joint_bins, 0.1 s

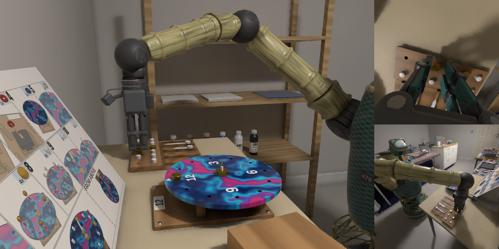R joints 136 19 39 78 -40 -76 38, 848 -143 51, -1 -1 -100, -10 -100 1, 28. Torso joints 247. Camera 889 598 284, -23 -94 -25, -97 24 -2

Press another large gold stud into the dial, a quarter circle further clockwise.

128 128 128 128 128 129 128 63 128
